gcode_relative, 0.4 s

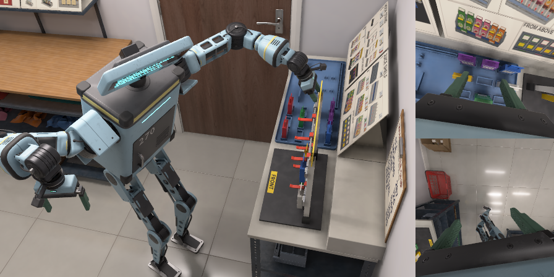R 220 -508 435, 0 -1 -100, -82 -57 1, 110. L 536 617 172, 47 16 -87, 32 -95 0, 70. Base. Camera 1097 -832 1448, -47 54 -70, 81 58 -10

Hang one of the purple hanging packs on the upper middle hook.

T2 G91 G1 X6.5 Y59.4 Z-37.2
